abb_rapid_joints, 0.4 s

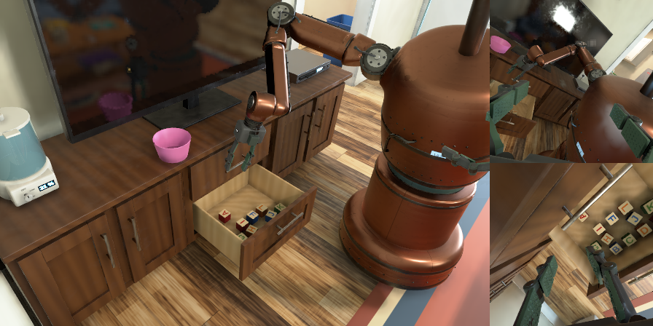R joints 59 104 -69 129 60 -57 -5, 580 -508 359, 20 -17 -96, -86 44 -26, 56. L joints 46 45 7 116 -47 83 -23, 470 111 752, -29 -95 -10, -90 23 37, 138. Torso joints 72. Camera 1342 201 1176, -59 -52 -61, -69 73 5
T_ROB_R: MoveAbsJ [59.3,104.1,-69.3,129.1,59.6,-56.7,-4.7], vmax, fine, tool0;
T_ROB_R: g_MoveTo 56.2;
T_ROB_L: MoveAbsJ [46.0,45.5,7.3,116.2,-46.8,82.6,-22.6], vmax, fine, tool0;
T_ROB_L: g_MoveTo 138.0;
Set_torso [71.7];

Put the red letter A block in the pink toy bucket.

T_ROB_R: MoveAbsJ [59.2,86.6,-79.5,117.5,45.3,-65.2,-11.3], vmax, fine, tool0;
T_ROB_L: MoveAbsJ [45.7,45.3,7.3,116.1,-46.8,82.7,-22.9], vmax, fine, tool0;
Set_torso [72.9];
